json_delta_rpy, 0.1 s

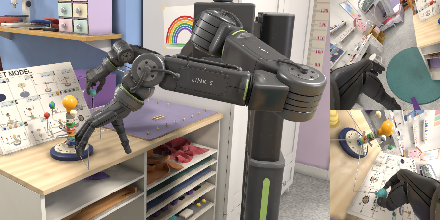R 536 -210 175, 33 -36 -87, 72 69 -2, 11, tips 12 23 104, 13 55 105, 5 37 53, -9 36 47, -18 35 43. L 287 471 216, 0 0 -100, -99 -17 0, 81, tips 13 10 103, 18 -89 104, 3 -90 105, -11 -90 102, -24 -88 86. Base. Camera 57 1223 525, 13 -95 -27, -99 -14 2

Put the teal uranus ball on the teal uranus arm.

{"right": {"position": {"x": 0.2, "y": -0.1, "z": -2.1}, "grip": 0.00}}
